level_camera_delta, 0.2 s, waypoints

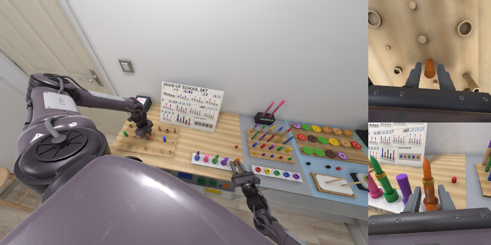R 292 704 240, -16 22 96, 99 0 17, 33. L -245 722 428, 1 100 -1, 47 1 88, 32. Base. Head 34 53. Camera 768, 0 80 60, 100 0 0

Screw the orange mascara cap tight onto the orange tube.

R500500502 L500500500500500500500 B500500500
